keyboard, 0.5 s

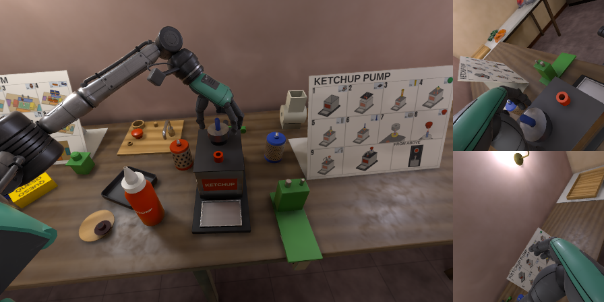R 386 -65 164, -59 37 72, 81 26 53, 96, tips 15 -12 123, 21 106 124, 4 106 125, -13 107 122, -28 104 102. L -36 338 434, -1 100 0, -97 0 25, 74, tips 15 -3 125, 24 -91 125, 6 -91 126, -10 -40 65, -22 -39 59. Base. Head 22 39. Camera 520, -3 70 71, 100 4 0

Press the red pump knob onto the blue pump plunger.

L> a21 r57 w9 i2 q3 l1 x4 thumb 0 -1 0 index 0 3 0 middle 0 3 0 little 0 1 0
